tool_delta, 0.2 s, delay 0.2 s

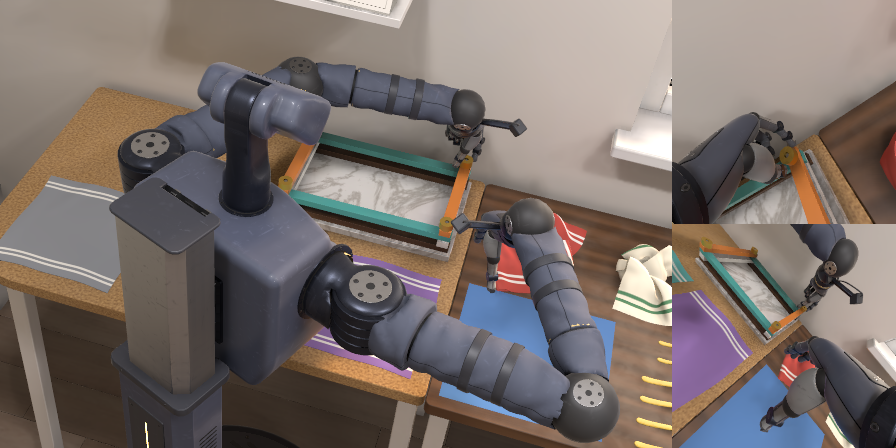R 360 1213 1206, 0 100 0, -4 0 100, 96, tips 15 -12 123, 21 106 124, 4 106 125, -13 107 122, -28 104 102. L 368 1274 1557, 0 100 0, -28 0 -96, 7, tips -1 -32 124, 31 -62 125, 7 -45 70, -10 -41 62, -22 -41 56. Base. Camera 2144, 5 69 72, 100 -8 0

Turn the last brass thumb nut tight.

R500500500 L500500500500500500506t516502499i485499499m500500500r500500499l500500500 B500500500
